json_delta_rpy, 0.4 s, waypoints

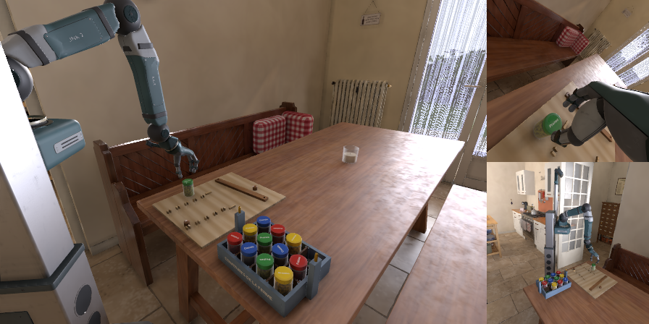R 439 -298 862, 0 0 -100, 77 -64 0, 51, tips 15 14 125, 24 80 126, 6 80 125. Base. Camera -525 -482 1303, 92 -6 -39, -7 -100 -2

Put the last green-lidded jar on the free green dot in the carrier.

{"arm": {"position": {"x": 0.2, "y": -0.1, "z": -44.6}, "rotation": {"roll": -0.1, "pitch": 0.2, "yaw": 0.3}, "grip": 0.53, "thumb": {"thumb_x": 0.0, "thumb_y": 0.1, "thumb_z": 0.0}, "index": {"index_x": 0.0, "index_y": -0.2, "index_z": 0.0}, "middle": {"middle_x": 0.0, "middle_y": -0.2, "middle_z": 0.0}}, "base": {"forward": -0.3, "left": 0.0, "turn_left": 0.0}}
